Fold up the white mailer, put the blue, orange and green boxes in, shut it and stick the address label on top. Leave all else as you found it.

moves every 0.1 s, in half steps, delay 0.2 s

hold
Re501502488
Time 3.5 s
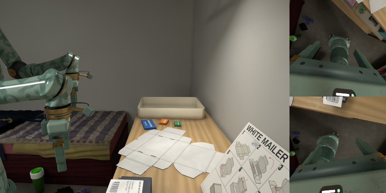C513 R439573379499600500531500405110e367519375 L413559476501600500531500405110e342515489

Re502504472
Re504504464
hold
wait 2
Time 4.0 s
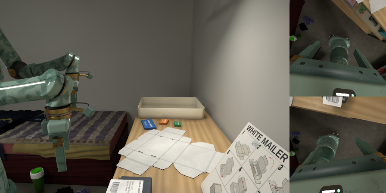C513 R439573378499600500531500405110e368519370 L413559476501600500531500405110e342515489

hold
B501502498
B504506494
B508512488
B511517481
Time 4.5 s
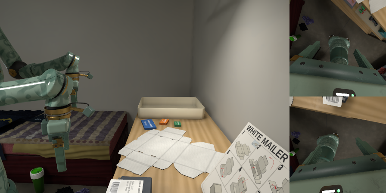C513 R439573379499600500530500405110e367519371 L414559477501600500531500405110e343515490

B515522476
B518527471
B522532466
B525536462
B527539458
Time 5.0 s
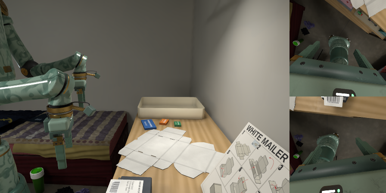C513 R439573383500600500521500402110e367519382 L424559483501600500521500402110e355515503

B529542454
B531544452
B532546451
B533547449
B534548447
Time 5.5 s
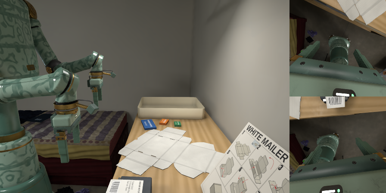C513 R441573392500600500502500400110e370519403 L445559493500600500502500400110e378515524

B534548447
B534547448
B533546451
L498498498 B531545452
B529542455
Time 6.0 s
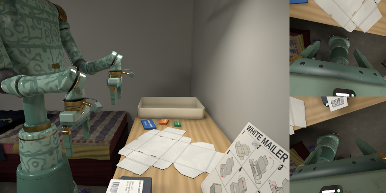C513 R444573400500600500482500402110e377519425 L469559498500600500482500402110e409515542

B527538458
B524535462
R498500498 B521531466
B518527471
B515522476
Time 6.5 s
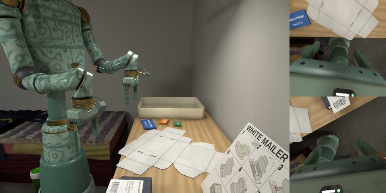C513 R448573406499600500468500405110e385519441 L486559499500600499468500405110e435515551

B512517482
B508512488
B504507493
hold
hold
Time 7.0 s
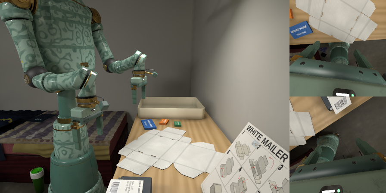C513 R450573408499600500463500407110e389519447 L493559499500600499463499407110e446515554

hold
hold
hold
hold
hold
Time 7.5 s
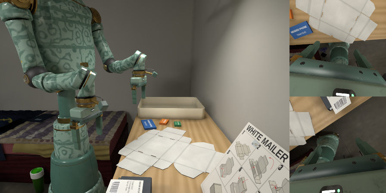C513 R449573408499600500463500407110e389519447 L492559499500600499463500407110e446515554

hold
hold
R502500498498496500500
R507500495492490500500
R513500495485482501500
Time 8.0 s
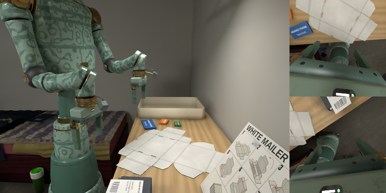C513 R450573407500600499465499406110e389519447 L492559499500600499463500407110e446515554

R522500493482474500500
R529500490478466499500e499500496
R537498490472460498500e497500493
R545494491466452499500e498500498
R556490496462444498500e500500498
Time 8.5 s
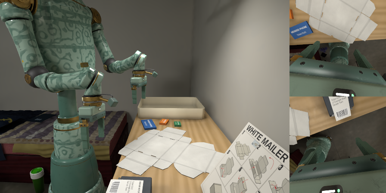C513 R456573405502598481490481402110e390519446 L492559499500600499463500407110e446515554

R569486505458436497500e500500498
R581482516454430496500e500500498
R591476534450422495500e500500498
R596472556446416494500e498500500
R601470582444408494500e497500497
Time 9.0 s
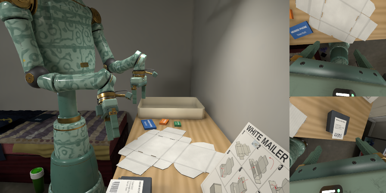C513 R479569409531581449550441436110e390519445 L492559499500600499463500407110e446515554

R598470614443400491500e497500497
R590472641437394490500e495500495
R578462630414390489500e499498477
R562458616390384488500
R536480627375374491500
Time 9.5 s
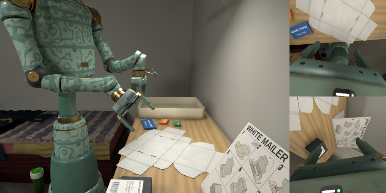C513 R504559440582544463557432546110e390519444 L492559499500600499463500407110e446515554

R491524643370370494500
R451560649380370496500
R436554643422384499500
R427534635458398505500
R395536641473402512500e511486468
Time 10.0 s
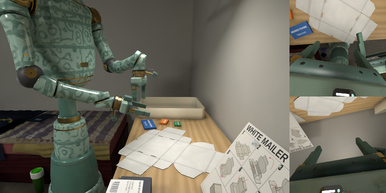C513 R500566474588533533462511592104e393515429 L490561501498600502460502409108e445515555

R505496495502506498500e500500502 L498500500500500500500
Re504502509 L484516519505504503497
R527486461507520497500 L494506507
hold
R502496498
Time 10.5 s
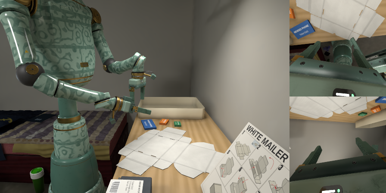C513 R499567476586535537456513589110e395514427 L490561502497600503458502409107e445516555

R502496500500500500482
R509478506492490498500 L501486506500512498500
R516456510480474498500e568442431 L504466511501530496500
R523448509470466497500e591416424 L505456513503542497497
R520444511464460496481 L507446514501548496493
